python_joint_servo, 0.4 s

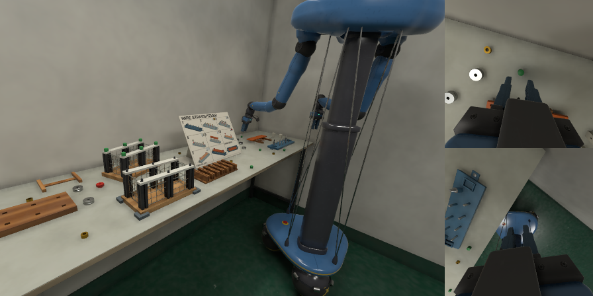R joints -31 7 101 0 -107 16, 418 -12 165, 1 0 -100, 25 -97 0, 19. L joints 38 19 67 -6 -72 27, 472 554 76, 12 22 -97, 90 -43 1, 32. Torso joints 820. Base. Camera -1292 438 439, 94 16 -30, 19 -98 7
right.servo_j([-0.544, 0.117, 1.760, -0.002, -1.870, 0.288])
right.gripper.move(0.019)
left.servo_j([0.669, 0.326, 1.172, -0.106, -1.263, 0.477])
left.gripper.move(0.032)
torso.move(0.820)
base.move(0.000, 0.000, 0.000)

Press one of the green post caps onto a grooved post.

left.servo_j([0.686, 0.381, 1.064, -0.112, -1.185, 0.400])
